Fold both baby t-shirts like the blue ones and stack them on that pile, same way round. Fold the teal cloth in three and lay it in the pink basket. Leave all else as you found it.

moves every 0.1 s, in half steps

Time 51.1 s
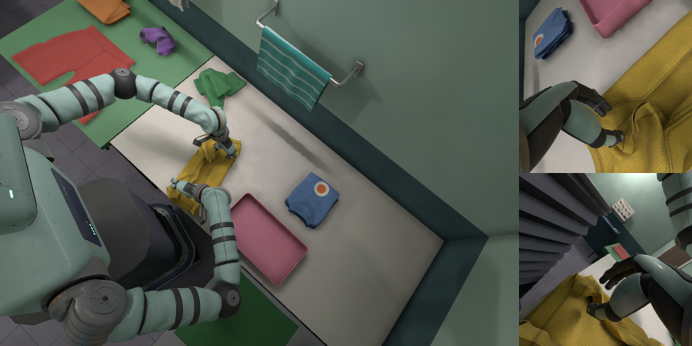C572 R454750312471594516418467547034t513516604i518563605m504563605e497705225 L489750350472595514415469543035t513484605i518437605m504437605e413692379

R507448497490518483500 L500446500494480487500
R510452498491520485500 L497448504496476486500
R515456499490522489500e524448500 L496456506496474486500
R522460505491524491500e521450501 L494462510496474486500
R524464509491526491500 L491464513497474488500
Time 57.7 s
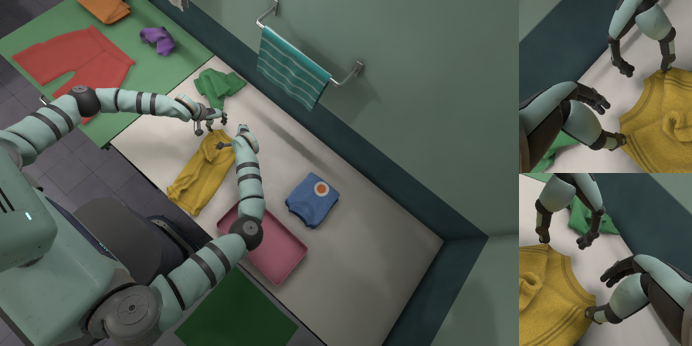C572 R504749363486599503519500598043t513511604i518567605m504568605e509688267 L483749376508599489421500439044t513489605i518432605m504433605e386696363

R496506497 L499508498
R499512498497500499500 L499512498499500503500
R499516498496500500500 L499516498
R496516497496500500500 L499516498499500503500
R496516497497500499500 L499516498499500503500
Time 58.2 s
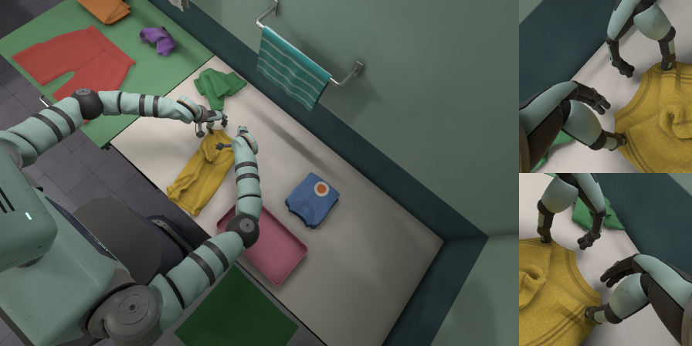C572 R504754363486599500519503598043t513511604i518567605m504568605e507690268 L483754376506599488421497439044t513489605i518432605m504433605e388698362

R498518496497500499500 L498518496499500503500
R498516496497500499500 L496518497499500503500
R498512496497500499500 L499512498499500503500
R498508496 L499506498499500503500
R498506496 L499504498
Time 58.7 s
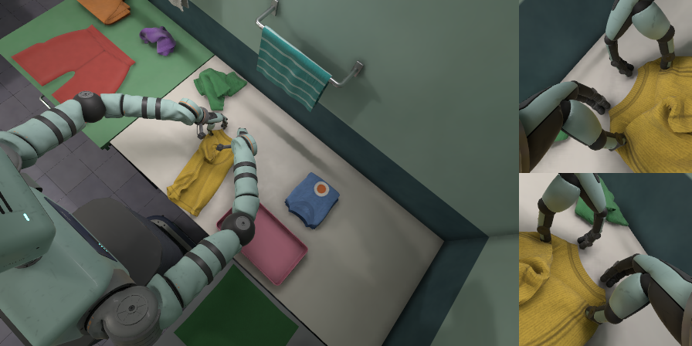C572 R504757363487599498519504598043t513511604i518567605m504568605e504691270 L483757376504599487421495439044t513489605i518432605m504432605e390699361

Rm500500501
Rt500499501
hold
Lm500499501
Rt500504500i500496500m500497501 Lt500495500i500504500m500503501
Rt500505500i500495500m500495501 Lt500494500i500505500m500504501
Ri500495500m500495500 Li500505500
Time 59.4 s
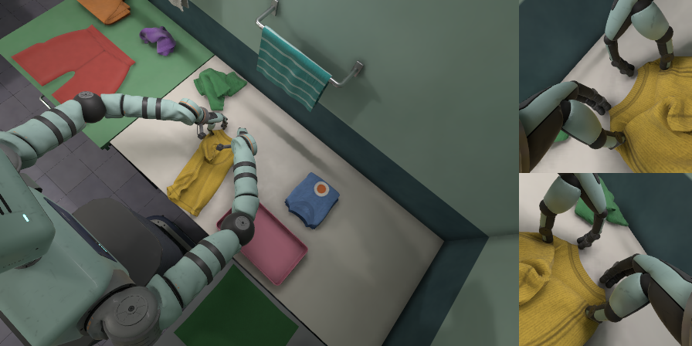C572 R504757363487599498519504598041t513512605i518565605m504566605e504691270 L483757376504599488421495439040t513487605i518435605m504434605e390699360

Rt500505500i500495500m500495500 Lt500495500i500505500m500505500
Ri500495500m500495500 Lt500496500i500505500m500505500
Rt500505500i500495500m500495500 Lt500496500i500505500
Rt500505500i500495500m500495500 L497504499t500495500i500505500m500504501
Rt500506500i500495500m500495500 Li500505500m500504501
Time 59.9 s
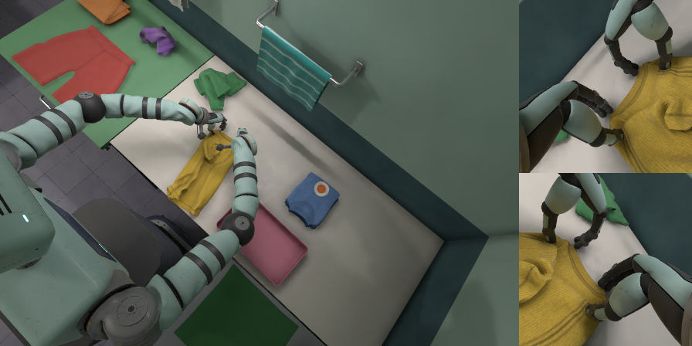C572 R504757363487599497519505598031t513514605i518557605m504558605e504691270 L483757376504599487421495439028t513482605i518443605m504440605e390699360

R499506498500500500500i500495500m500496500 Lt500495500i500505500m500504501
Rt500507499i500494500m500495500 Lt499494500i500505500m500505500
Rt500502499i500494500m500495500 Lt499494500i500505500m500505500
Ri500494500m500495500 Lt499494500i500505500m500505500
Ri500494500m500495500 Lt499493499i500506500m500505500
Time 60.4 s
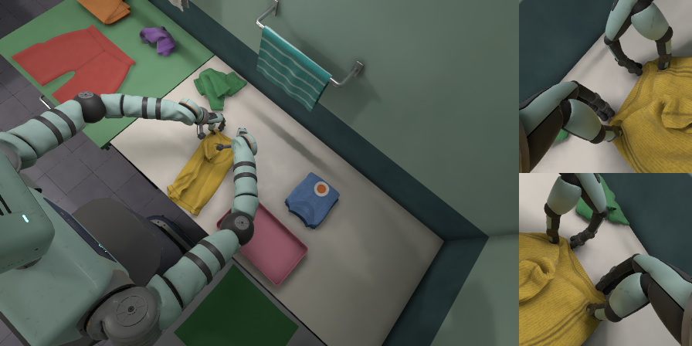C572 R504757363487599497519506598023t513515604i518548606m504552605e504691271 L483757376503599487421495439017t513478605i518450606m504447605e390699360

Ri500494500m500495500 Lt500492499i500506500m500505500
Ri500494499m500495500 Lt499497499i500506500m500505500
Ri500493498m500495500 Li500507499m500505500
Rm500495500 Li500507499m500505500
Rm500495500 Li500507498m500505500
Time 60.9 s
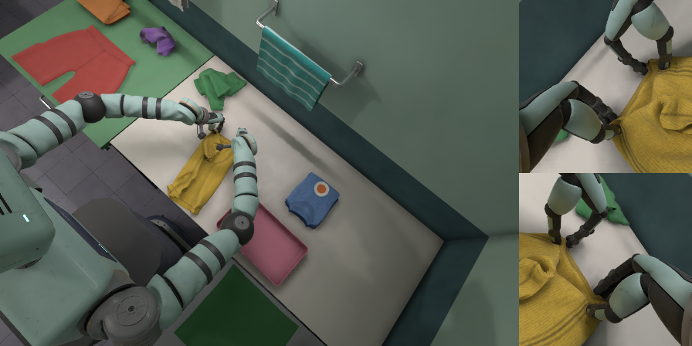C572 R504757363487599497519505598016t513514604i518540604m504545605e504691271 L483757376503599487421495439007t513475605i518457606m504454605e390699360

Ri500498500m500495500 Lm500505500
Rm500495500 Lm500505500
Rm500495500 Lm500505500
Rt500513498i499496498m500497498 Lt500490498i499506498m500503499
Rt502528493i498487494m500493496 Lt502476492i498514493m500506496
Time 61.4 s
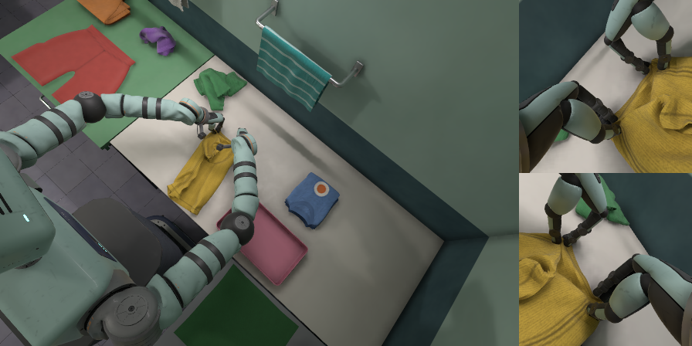C572 R504757363487599497519505598008t513518604i518537603m504540605e504691271 L483757376503599487421495439001t513474605i518462604m504460605e390699360

Rt504540485i497480488m501489493 Lt504464483i496521487m501510493
Rt504535484i497482488m501489493 Lt504463480i496523485m501511492
Rt504533484i497482487m502490494
Rt504531484i497485489m501489494 Lt504464480m502511493
Rt504532484m501489494
Rt504533484 Lt504464480m501512493
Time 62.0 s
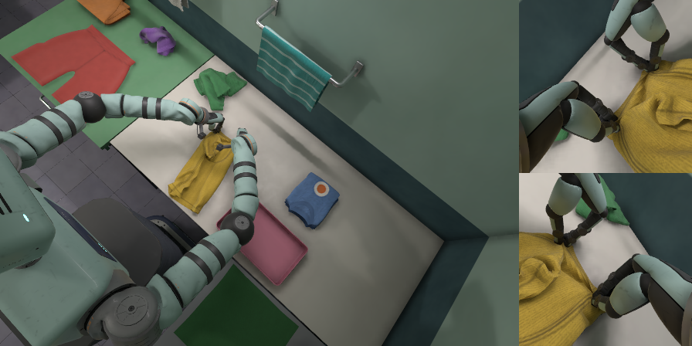C572 R504757363487599497519505598000t513527603i517532601m504536604e504692271 L483757376503599487421495439000t514472604i518462604m503461604e390699360

R501502497t504533483 L500502500
R503498501t504534483 L502496504
R504490505 L503488507
R504482509502500499500 L505480511502500499500
R506474513504500498500 L506474513503500496500t505466481
